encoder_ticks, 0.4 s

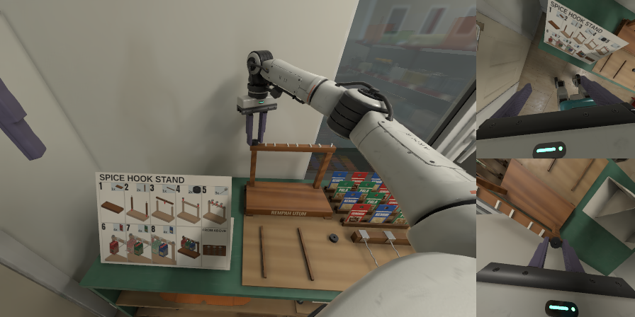R joints 97 37 -82 46 -95 103 -164, 601 -381 1062, 0 0 -100, 12 99 0, 35. L joints 149 25 -118 81 140 -101 47, 414 150 1279, 0 0 -100, 0 -100 0, 128. Torso joints 399. Base. Head -30 36. Camera 146 -44 1384, 70 -41 -59, -50 -87 0
3147,2465,1120,2576,969,3215,185,35,3742,2333,701,2973,3644,900,2588,128,399,0,0,2048,1706,2457

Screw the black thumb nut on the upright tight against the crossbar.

3145,2466,1125,2578,964,3216,469,15,3742,2334,701,2973,3644,900,2588,128,399,0,0,2048,1707,2457
